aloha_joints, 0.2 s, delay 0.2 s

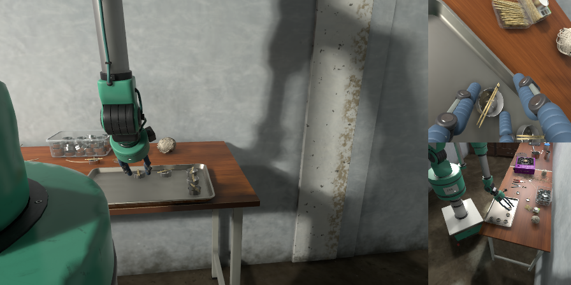R joints -37 30 38 105 -8 -39 91, 595 457 36, 51 49 -70, 51 49 71, 53. Torso joints 151. Camera 29 -283 385, 76 58 -28, 61 -80 1
[-0.647, 0.532, 0.666, 1.825, -0.135, -0.673, 1.590, 0.41, 0.151]

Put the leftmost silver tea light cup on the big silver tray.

[-0.647, 0.519, 0.664, 1.835, -0.136, -0.668, 1.592, 0.48, 0.151]
